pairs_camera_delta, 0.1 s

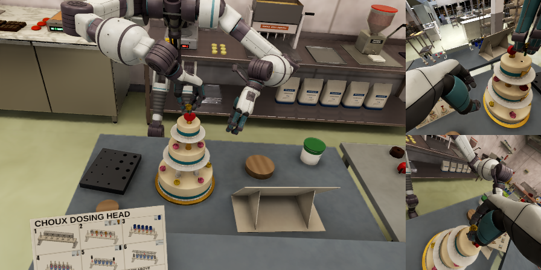R -58 -117 1161, -7 79 61, 87 -26 43, 16, tips 22 40 153, 30 77 154, 5 77 154. L 116 -43 1240, -42 72 56, 4 -60 80, 38, tips 21 -29 153, 30 -88 154, 6 -87 154. Base. Camera 1021, 8 -79 -61

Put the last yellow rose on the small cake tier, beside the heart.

R: position x=+0 y=+7 z=+4 rotation rx=+0.0 ry=+0.0 rz=+0.1 grip=-15 thumb thumb_x=+0 thumb_y=+10 thumb_z=-3 index index_x=+0 index_y=-7 index_z=-2 middle middle_x=+0 middle_y=-3 middle_z=-1 | L: position x=+1 y=+0 z=+0 grip=-1 thumb thumb_x=+0 thumb_y=+0 thumb_z=+0 | base forward=+0 left=+0 turn_left=+0.0
